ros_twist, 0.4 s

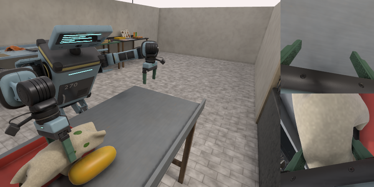R 714 -391 158, 31 4 -95, -94 -11 -31, 83. L 523 298 178, 1 0 -100, 10 -100 0, 110. Base. Camera 1122 -524 541, -58 70 -42, 76 65 3

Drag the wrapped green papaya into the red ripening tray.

right_twist: {linear: {x: 0.003, y: -0.008, z: -0.002}, angular: {x: 0.00, y: 0.00, z: 0.00}}
right_gripper: {position: 0.074}
left_twist: {linear: {x: 0.000, y: 0.000, z: 0.000}, angular: {x: 0.00, y: 0.00, z: 0.00}}
left_gripper: {position: 0.110}
cmd_vel: {linear: {x: 0.000, y: 0.000}, angular: {z: 0.000}}
